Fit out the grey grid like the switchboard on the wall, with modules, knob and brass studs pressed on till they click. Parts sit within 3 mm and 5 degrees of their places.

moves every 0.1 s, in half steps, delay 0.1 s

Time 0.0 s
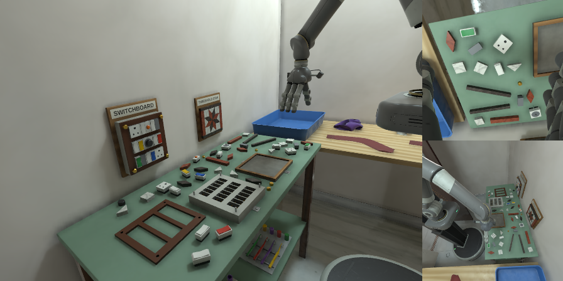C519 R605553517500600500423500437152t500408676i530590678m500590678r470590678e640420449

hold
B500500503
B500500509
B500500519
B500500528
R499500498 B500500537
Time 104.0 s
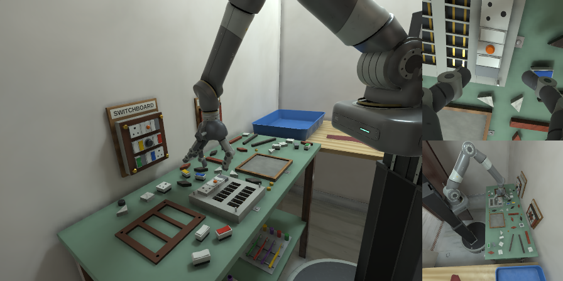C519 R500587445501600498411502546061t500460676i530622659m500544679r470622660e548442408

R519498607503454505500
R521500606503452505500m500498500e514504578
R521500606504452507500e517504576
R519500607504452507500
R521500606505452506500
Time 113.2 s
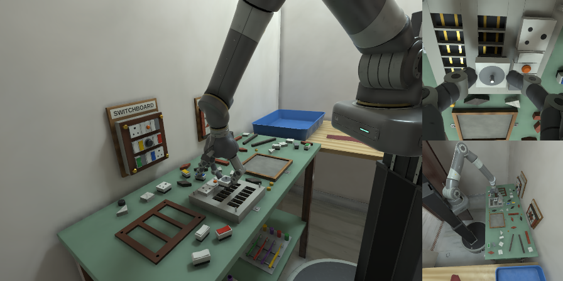C519 R508593422506598517421495561039t500467676i530600675m500529678r470607671e550448370

hold
R500502500
R500506500
R500512500
R500516500
R500520500
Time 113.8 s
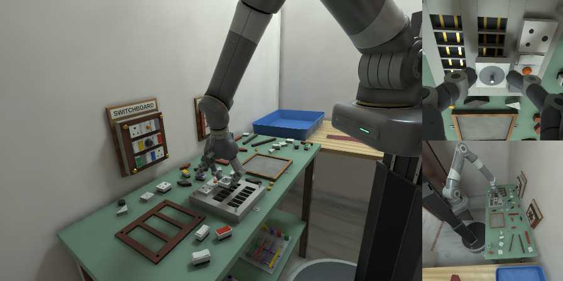C519 R508595422506598517421495561039t500467676i530600675m500529678r470607671e548449371

R500524500
R501524502
R501518502
R500512500
R500516500
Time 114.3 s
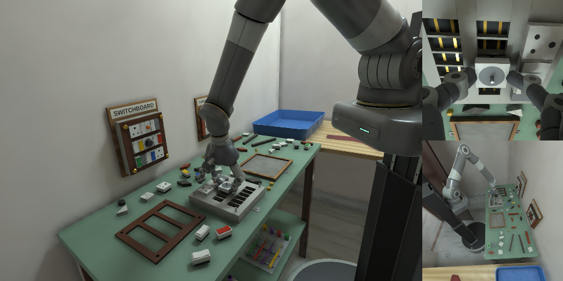C519 R508600422506598517421495561039t500467676i530600675m500529678r470607671e546452371

hold
hold
hold
R500504500
R500498500
R500486500
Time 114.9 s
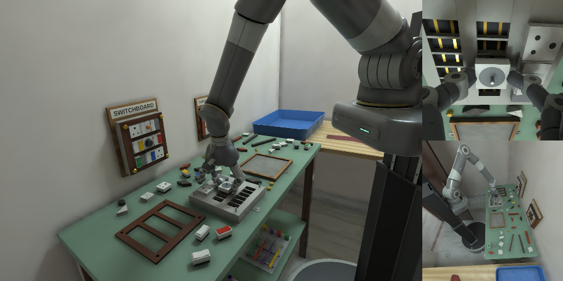C519 R508600422506598517421495561039t500467676i530600675m500529678r470607671e546452371

R500472500
R500472500e513486491
R503482501e509492491
R500492500
hold
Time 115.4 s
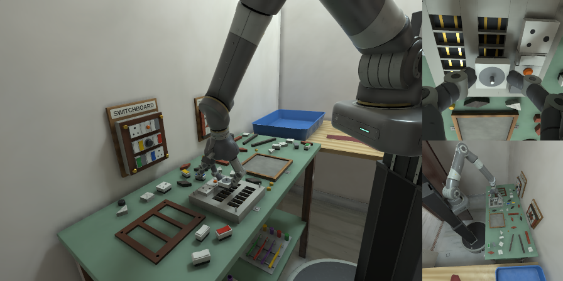C519 R508595422506598517421494561039t500467676i530600675m500529678r470607671e549449370

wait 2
R500502500
R500508500498500501500
R500516500
R501522502
R500524500
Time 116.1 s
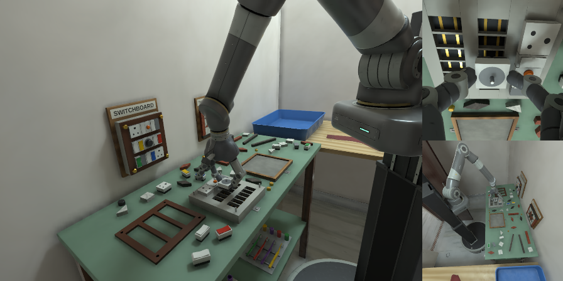C519 R508597422506598516421495561039t500467676i530600675m500529678r470607671e547450371

R502524499
R500516500501500502500
R500514500
hold
hold
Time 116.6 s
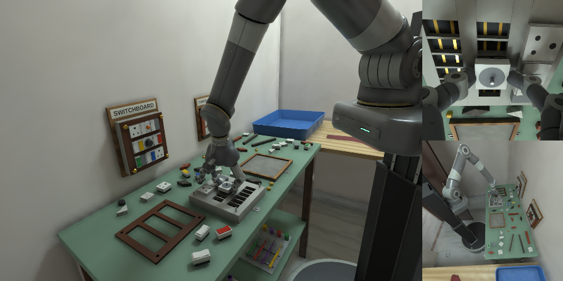C519 R508601422505598517421494561039t500467676i530600675m500529677r470607671e546452371

hold
R500514500
R500518500
hold
hold
hold
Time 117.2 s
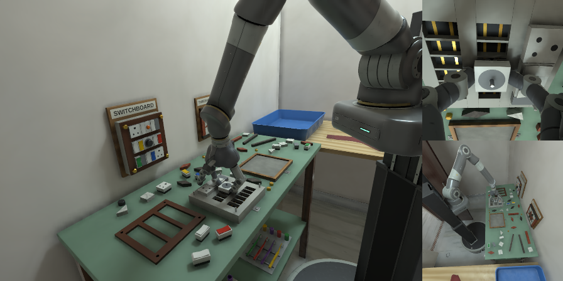C519 R508602422505598517421494561039t500466676i530600675m500528677r470607671e545452372

R501504502
R501496502
R501482502
R500468500
R500470500
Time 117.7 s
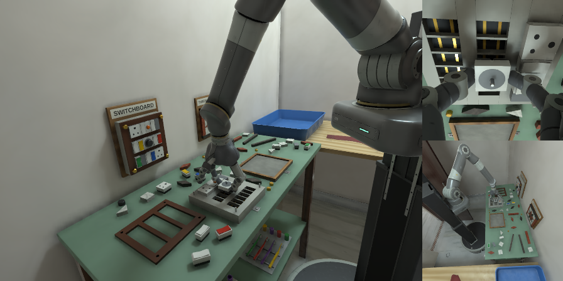C519 R508598422505598517421494561039t500466676i530600675m500529678r470607671e548450371

R500480500
R500490500
hold
R500500500
hold
hold
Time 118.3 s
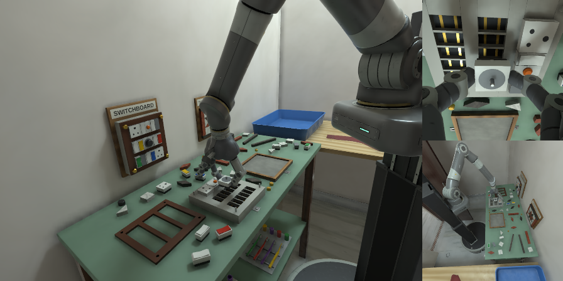C519 R508595422505598517421494561039t500466676i530600675m500529678r470607671e549448371

R500492500
R498484501500498500500
R490474503500494500500
R480468505499486498500
R461474510497474499500
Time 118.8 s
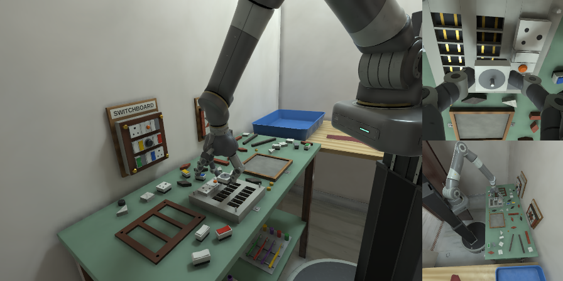C519 R506590422505598517417494556039t500466676i530600675m500529678r470607671e551445372

R444486517497462499500
R427492520497452499500
R419496522498446501500
R416498524500444500500
R416500524500442500500
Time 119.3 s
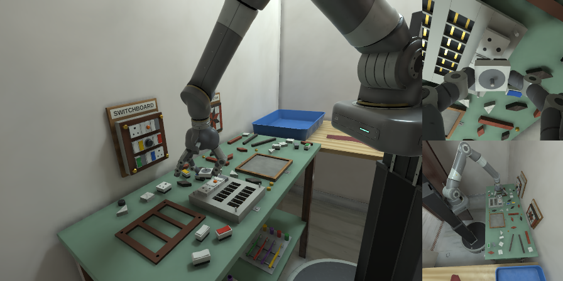C519 R486588428498599516401496513039t500466676i530600675m500529678r470607671e545448383

R415504522501442502500e472524543
R419510522502446504500
R430522516501452502500
R443534515503462501500
R465544510501476502500
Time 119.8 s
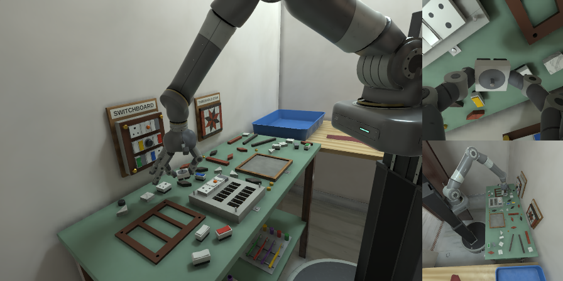C519 R465592433491599515406497466039t500466676i530600675m500529678r470607671e537457394

R486546503
R498536501502498504500
R502522499
R502510499
hold
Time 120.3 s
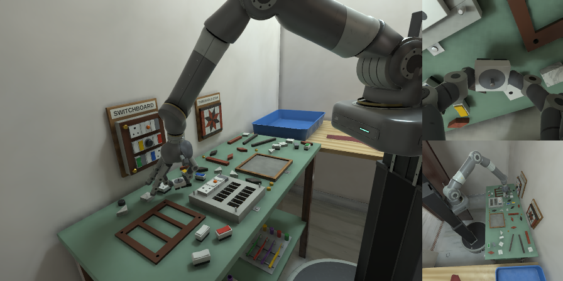C519 R463601434489598515408496461039t500466676i530600675m500529678r470607671e534462396

hold
hold
R500502500498500501500
R500506500
R501510502496500502500
R500516500
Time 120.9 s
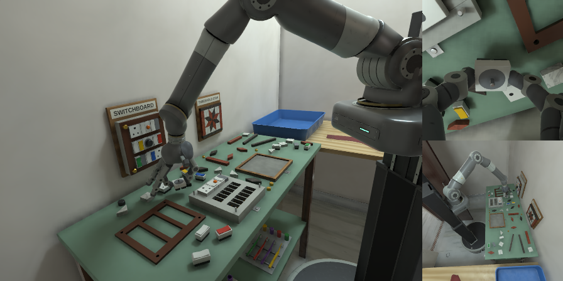C519 R463602434489598514408495461039t500466676i530600675m500529678r470607671e534462397

R500522500496500502500
R499526498
R500524500498500501500
R500520500
R500514500
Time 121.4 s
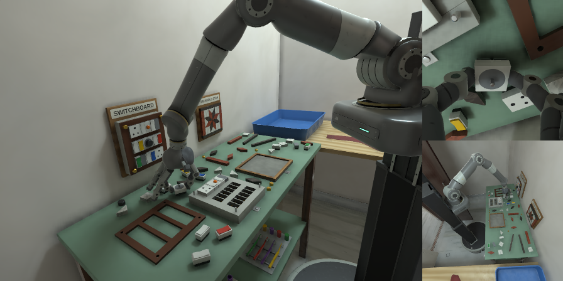C519 R463608434488599511408493462039t500466676i530600675m500529678r470607671e532466400

R500508500
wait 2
Rt500506498m500490497
Rt500499500m500499500r500501500
Rt500498500m500501500
Rt500497500m500503500
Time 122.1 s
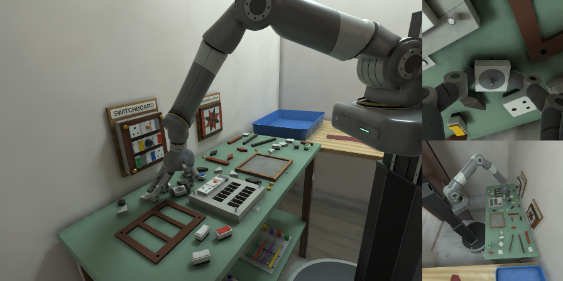C519 R463609434488599511408493461042t500465676i530600675m500530678r470607671e531467400

Rt500497500m500504500r500501500
Rt500496500r500498501
R500500500t500498500i500506497m500504500r500503498
Ri500507496r500504497
hold
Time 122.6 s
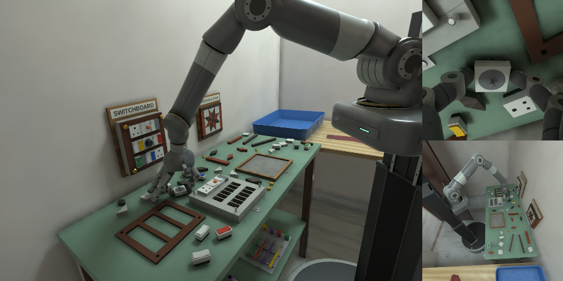C519 R463610434488599511408493461050t500462676i530603673m500535678r470604673e531467400

hold
R502494499
R502484499t500499500
R504468498i500508495r500510493
R505454496i500512491r500509493
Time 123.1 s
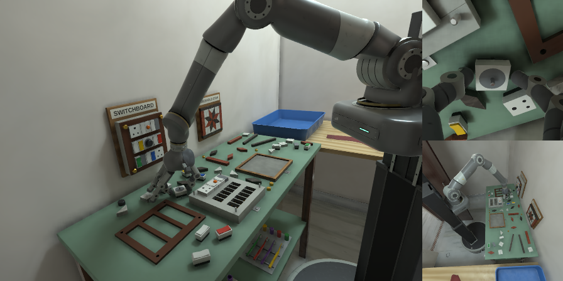C519 R463607434488599511408493462051t500461676i530607671m500536678r470607671e533464400

R505442496i500511492r500507494
R503436496i500509492r500511491
R504452494504500498500i500509492r500512490
R505476491506500495500i500509492r500511491
R503500492i500507494r500508493
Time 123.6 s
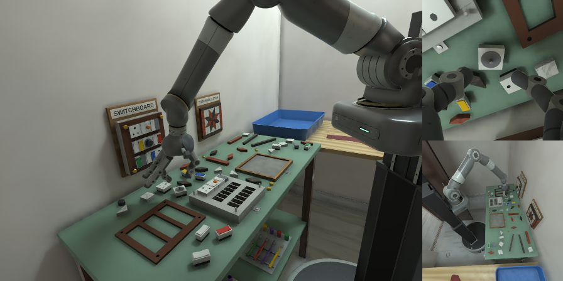C519 R465593432488598513408494461052t500461676i530617663m500536678r470618662e538456396

R500510500i500507494r500505496
R499510503i500503497r500505496
Ri500505496
Rr500501499
Rr500501499
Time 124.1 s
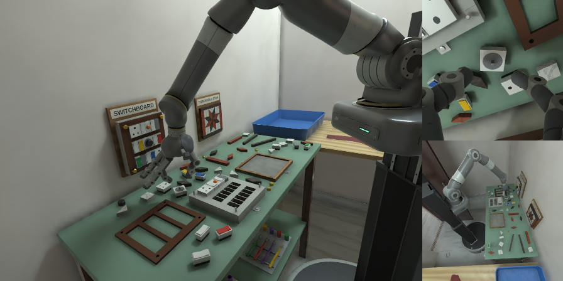C519 R465594432490598514408496461052t500461676i530621660m500536678r470624658e537457395

hold
R501506502r500502498
R499514503e494514492
R495528504e488524493
R493538504e483528502
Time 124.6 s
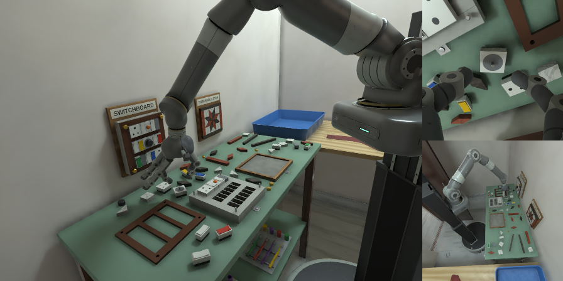C519 R464597432490598514408496461052t500461676i530624658m500536678r470623659e535460394

R495544507502502499500r500503497e482530509
R497542508e484530508
R497532504e489522505
R499518503e495512504
R499506503e499504503
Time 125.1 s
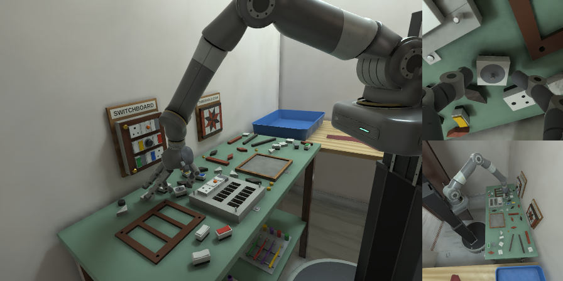C519 R463607433490598515408497462052t500461676i530624658m500536678r470623659e531467396

hold
R500500500
hold
Rt500504500i500501499m500496500r500502498
Rt500507500m500494500
Rt500504499i500500499m500495499r500501499
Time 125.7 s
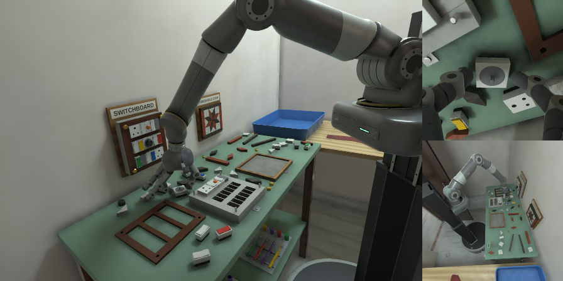C519 R463608434490598515408497462047t500463676i530623658m500533678r470622660e531467396

Rt500503500i500502498m500498500r500503497
Rt500501500i500502498
Rt500506499i500502498m500492499r500502498
Rt500510498i500498502m500484496r500498502
Rt500513497i500494505m500481495r500494505
Ri500492506r500492506
R500502500t500514496i500492506m500481494r500492506
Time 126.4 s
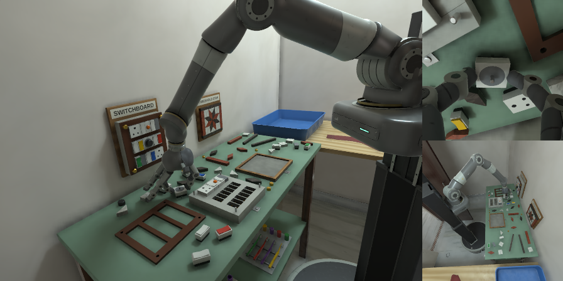C519 R463608434490598515408497462040t500467676i530616664m500530678r470616664e531467396

Ri500493505r500493505
R502504499i500493504r500493504
Ri500494504r500494504
R502498499t500513497i500495503r500495503
R501490497i500494503r500494503
